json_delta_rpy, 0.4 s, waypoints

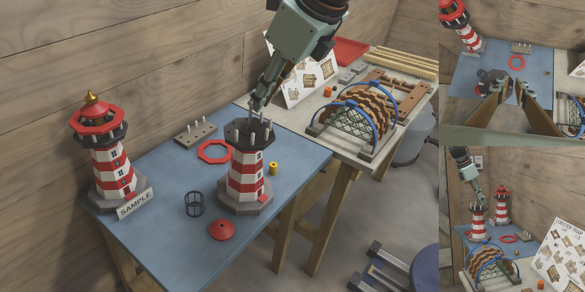R 724 534 286, 40 0 -92, 1 -100 0, 22. Camera 375 1061 664, 52 -57 -64, -74 -67 0

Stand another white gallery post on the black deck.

{"arm": {"position": {"x": 133.1, "y": -12.4, "z": -66.6}, "rotation": {"roll": -0.1, "pitch": 0.2, "yaw": -0.1}}}
